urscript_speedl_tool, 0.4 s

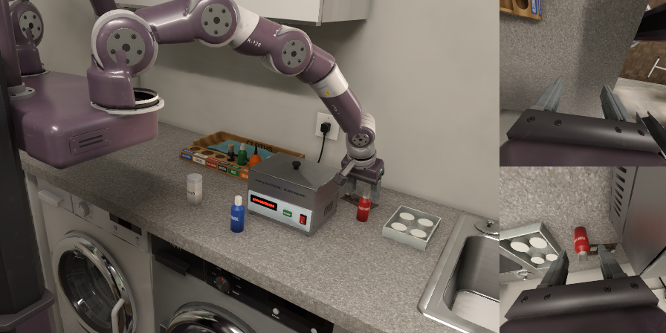R 329 490 986, 27 90 35, -79 0 61, 56. L -413 324 1300, 0 100 0, -58 0 -81, 70. Base. Camera 579, 2 40 92, 100 -5 0

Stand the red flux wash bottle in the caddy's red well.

speedl(in_tool([0.006, -0.003, 0.069, 0.01, 0.02, 0.00]), a=5) # right
rq_move(123) # right
speedl(in_tool([0.000, 0.000, 0.000, 0.00, 0.00, 0.00]), a=5) # left
rq_move(64) # left
set_base([0.000, 0.000, 0.000])
